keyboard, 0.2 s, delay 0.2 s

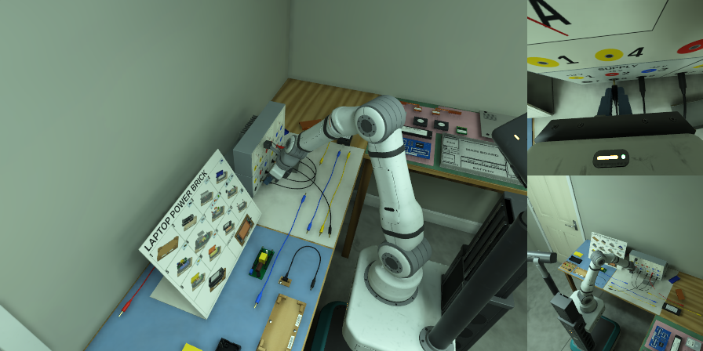R 6 926 967, -46 87 19, 39 0 92, 10. Base. Camera 965, -1 68 73, 100 1 0

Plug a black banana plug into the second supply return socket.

> a4 w2 x9
